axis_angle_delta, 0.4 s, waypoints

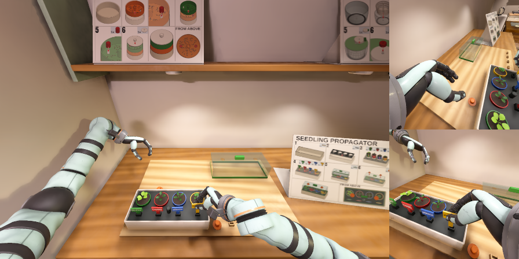R 381 -8 142, 1 65 -76, 100 -2 0, 0, tips 12 32 104, 17 44 105, 3 45 105. L 566 226 200, -48 -45 -76, -76 64 10, 32, tips 12 -17 104, 18 -61 105, 4 -62 105. Base. Camera 122 1 596, 86 0 -51, 0 -100 0

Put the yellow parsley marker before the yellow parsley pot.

right position: 0.1 -0.1 -0.2; rotation: 0.03 -0.59 -0.81 1.2; thumb: 0.1 0.9 -0.3; index: 0.0 -0.7 -0.3; middle: 0.0 -0.3 -0.1
left position: 0.0 0.0 0.0; gripper: 3.2; thumb: 0.0 0.0 0.0; index: 0.0 0.0 0.0; middle: 0.0 -0.1 0.0
base: 0.0 0.0 0.0
